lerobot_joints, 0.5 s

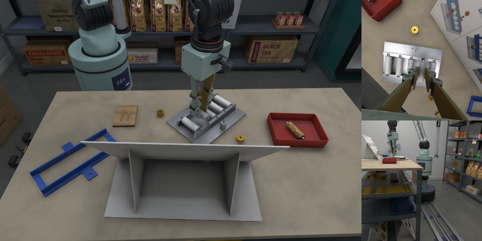R joints 15 30 107 -1 43 -2, 717 -186 930, -2 0 -100, -22 -98 1, 23. Torso joints 18. Base. Camera 997 -743 1495, -38 59 -71, 84 55 1
{"j1.pos": 14.9, "j2.pos": 30.3, "j3.pos": 107.3, "j4.pos": -0.8, "j5.pos": 43.4, "j6.pos": -1.8, "grip.pos": 13, "t1.pos": 18.3, "forward.pos": 0.0, "left.pos": 0.0, "turn_left.pos": 0.0}

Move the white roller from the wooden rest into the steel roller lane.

{"j1.pos": 15.1, "j2.pos": 31.1, "j3.pos": 108.5, "j4.pos": 0.1, "j5.pos": 40.5, "j6.pos": -2.6, "grip.pos": 10, "t1.pos": 18.3, "forward.pos": 0.0, "left.pos": -0.1, "turn_left.pos": 0.0}
